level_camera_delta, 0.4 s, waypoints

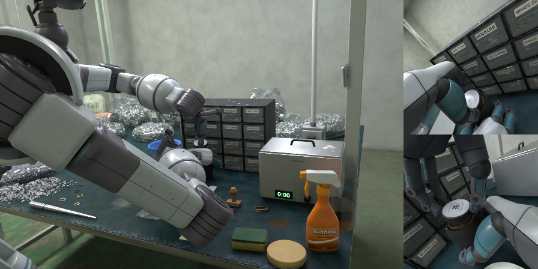R -32 494 1329, 2 61 79, 100 0 -3, 76, tips 22 7 154, 30 103 155, 5 103 154. L -32 394 1324, 0 97 23, -2 23 -97, 52, tips 22 -23 153, 30 -95 155, 6 -96 154. Camera 1293, -2 27 96, 100 7 0

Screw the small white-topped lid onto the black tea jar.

R500500500500500500485t502536496i500475497m501487498 L500503508487500501485t502473494i499520496m500509498
